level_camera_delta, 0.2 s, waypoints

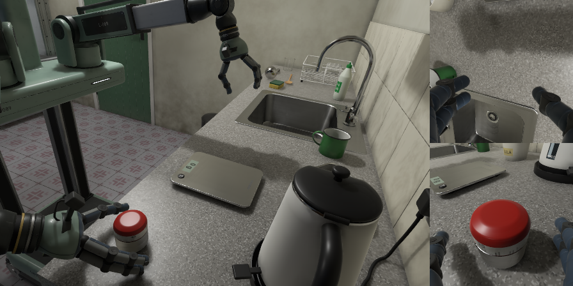R -132 407 338, 81 42 42, 46 0 -89, 126, tips 0 -76 145, 12 74 147, -12 74 146. L 109 232 795, 36 92 -15, -85 39 36, 78, tips 0 48 146, 12 -47 147, -12 -47 147. Camera 1342, 4 49 87, 100 -9 0

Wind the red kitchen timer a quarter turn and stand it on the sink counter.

R498499499500500500499t500501500i500500500m500500500 L500500500500500500501t500500500i500500500m500499500
